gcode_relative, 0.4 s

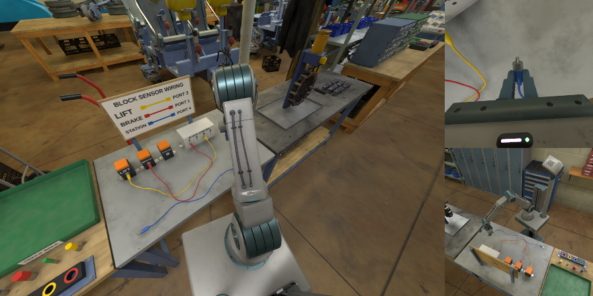R 567 -141 88, 0 -1 -100, -11 -99 1, 13. Base. Camera -3 122 707, 62 -24 -75, -36 -93 0

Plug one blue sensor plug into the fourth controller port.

G91 G1 X50.5 Y48.8 Z-13.2 A0.2 B0.0 C18.6 S0.0
